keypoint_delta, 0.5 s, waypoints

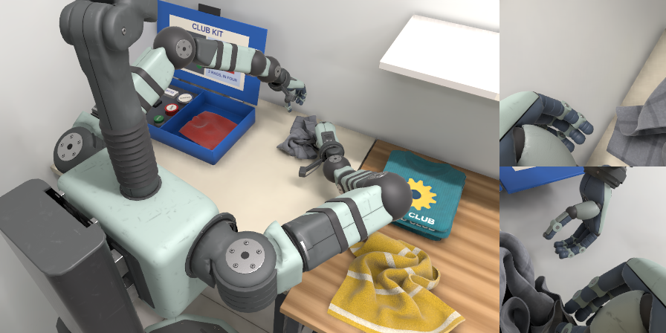R 195 800 933, 6 70 71, -12 -70 70, 11, tips 13 25 104, 17 47 106, 3 50 105, -10 50 102. L 129 769 1045, 6 100 5, -72 8 -69, 34, tips 13 -16 104, 18 -63 105, 3 -63 105, -11 -63 102. Base. Camera 853, -1 70 71, 100 1 0

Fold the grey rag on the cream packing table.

R500500500498493508501508493t500508500i500492498m500490500r500490500 L500500500t500500500i500499500m500500500r500501500
